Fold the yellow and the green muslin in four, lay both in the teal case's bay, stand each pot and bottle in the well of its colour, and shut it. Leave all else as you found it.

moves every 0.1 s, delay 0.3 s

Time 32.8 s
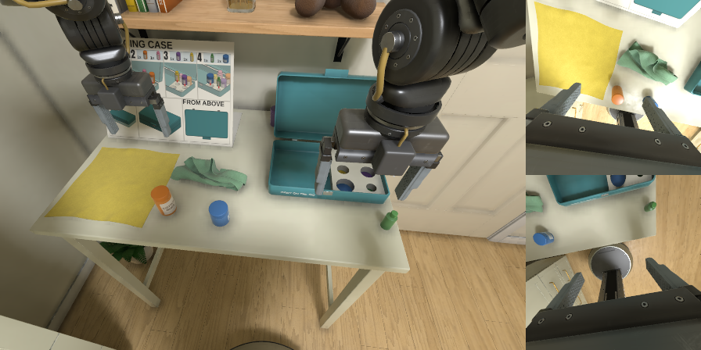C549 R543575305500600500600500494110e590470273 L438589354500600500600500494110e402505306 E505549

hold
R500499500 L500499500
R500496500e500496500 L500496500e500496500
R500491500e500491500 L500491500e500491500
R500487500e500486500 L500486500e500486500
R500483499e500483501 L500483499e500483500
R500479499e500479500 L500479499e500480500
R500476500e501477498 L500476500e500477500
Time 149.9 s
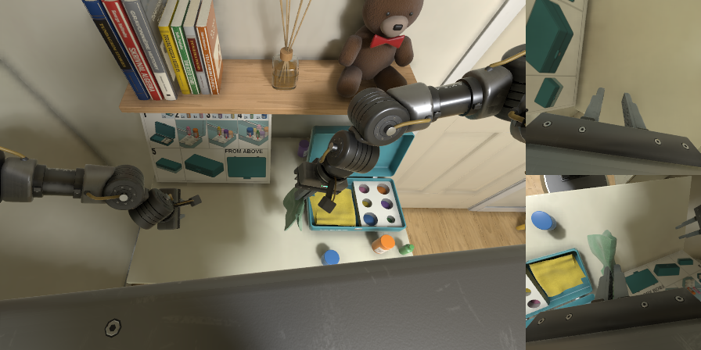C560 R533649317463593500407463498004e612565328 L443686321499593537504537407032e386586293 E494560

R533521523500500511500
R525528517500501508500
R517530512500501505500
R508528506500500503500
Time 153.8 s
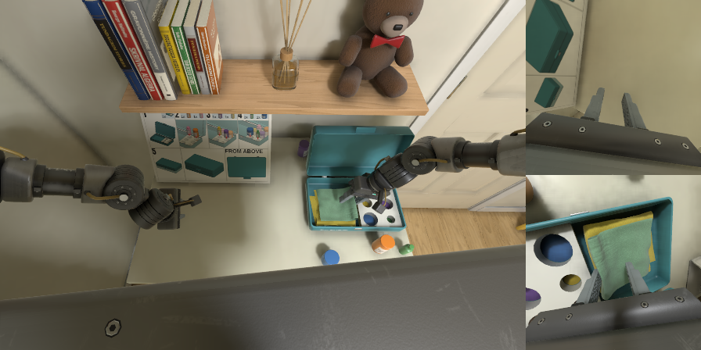C560 R579693333465594499406465499043e636581306 L443686321499593537505537407032e387586293 E494560

R510473499
R505483499
R502493500
hold
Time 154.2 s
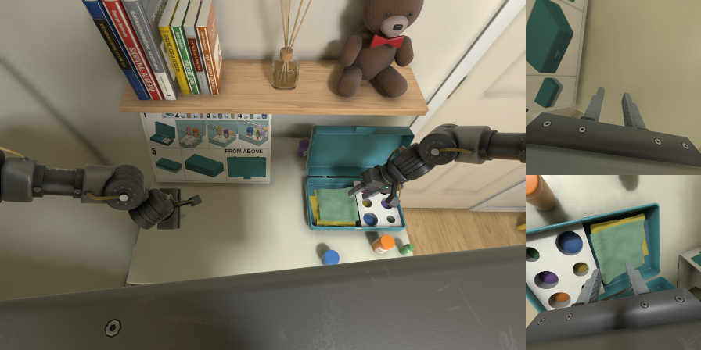C560 R583681333465594500406465499043e642574303 L443686321499593537505537407032e387586293 E494560

hold
R503501494501497498519
R505501488503493496500e503495498
R508501482504490495500
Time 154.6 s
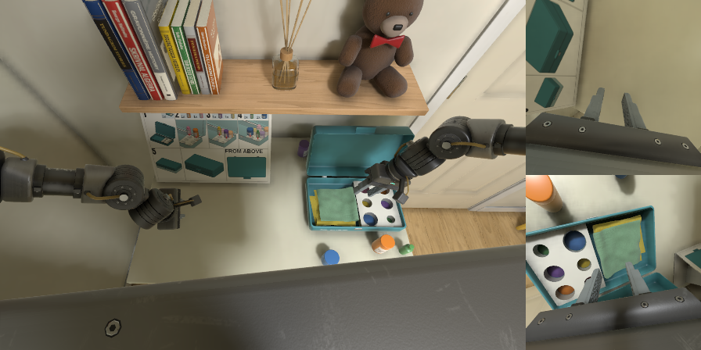C560 R585677333465594499406465499043e644572302 L443686321499593537505537407032e387586293 E494560

R509502478504487494500
R511503475504485493500
R511503474504484493500
R511503474503485493500
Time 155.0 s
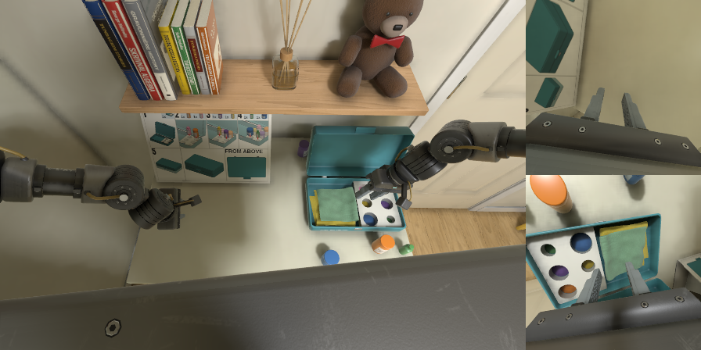C560 R587678328471596500405471487043e646570300 L443686321499593537505537407032e387586293 E494560

R511503474502485493500
R511503475502484493500
R511503474502484493500
R511502474502484493500
